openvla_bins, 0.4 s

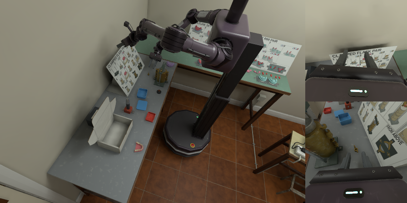R -11 -319 1507, -39 92 -2, -90 -38 21, 34. L -212 -392 1121, -71 6 70, 50 -65 57, 52. Base. Camera 1039, 8 -62 -78

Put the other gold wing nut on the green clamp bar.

127 131 129 128 127 127 78 128 128 128 128 128 128 121 128 128 128
